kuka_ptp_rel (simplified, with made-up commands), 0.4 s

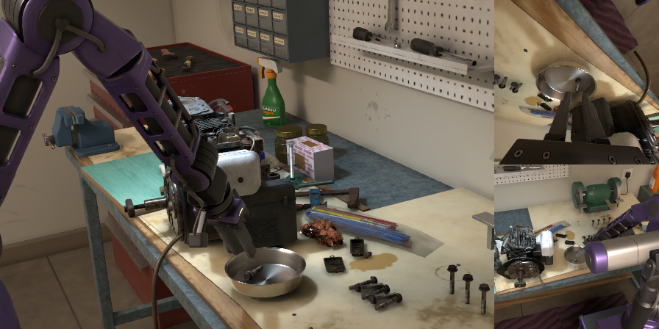R joints 28 25 37 129 45 5 -77, 492 116 87, 43 34 -84, -60 80 2, 21. Torso joints 117. Camera 34 -1009 663, 37 87 -32, 91 -41 -7

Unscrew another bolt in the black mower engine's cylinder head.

PTP_REL {A1 -24.69, A2 -12.30, A3 -25.06, A4 -8.01, A5 -23.50, A6 20.47, A7 51.37}
